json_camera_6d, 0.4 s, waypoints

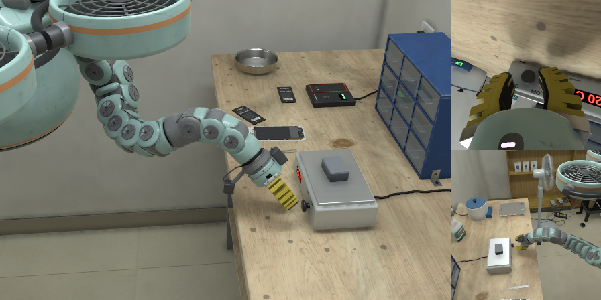R 138 107 1200, 64 74 19, -9 -18 98, 37. Camera 1723, 0 -83 -56
{"arm": {"position": [0.138, 0.107, 1.200], "rotation": [-0.761, 0.647, 0.044, -0.093, -0.176, 0.980], "gripper": 0.037}}

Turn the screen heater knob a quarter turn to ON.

{"arm": {"position": [0.167, 0.129, 1.209], "rotation": [-0.769, 0.637, 0.051, -0.089, -0.186, 0.979], "gripper": 0.033}}
